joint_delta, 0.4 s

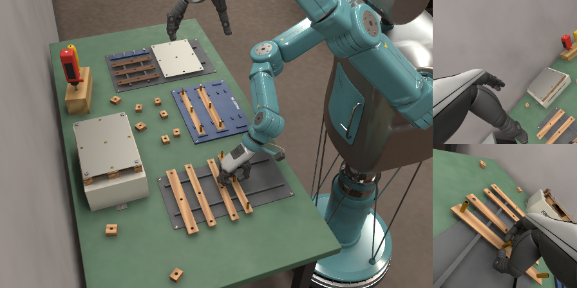R joints 78 -8 -89 72 34 -78 77, 518 133 7, 0 0 -100, 99 15 0, 9, tips 18 29 107, 18 61 109, 7 43 74. L joints 139 -3 -59 12 60 -96 13, 606 145 534, 7 0 -100, -100 0 -7, 96, tips 15 12 123, 21 -106 124, 4 -106 125. Torso joints 289. Base. Camera 732 961 1016, -14 -70 -70, -98 19 0

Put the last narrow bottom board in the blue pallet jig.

R526601513650523454519491t500505498i501494497m500500495 L498502500506500499503500
